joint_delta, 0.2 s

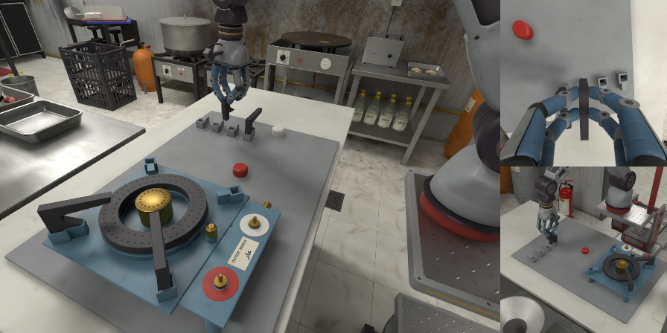R joints 7 33 90 0 57 4, 885 -69 136, 1 1 -100, 98 -19 1, 8, tips 18 -12 146, 18 13 146, -18 12 146, -18 -12 146. Torso joints 400. Base. Camera 553 557 417, 31 -74 -59, -91 -41 4

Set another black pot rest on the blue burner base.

R455498489502515740492t500516492i500478489m500476488r500524488 B500500500
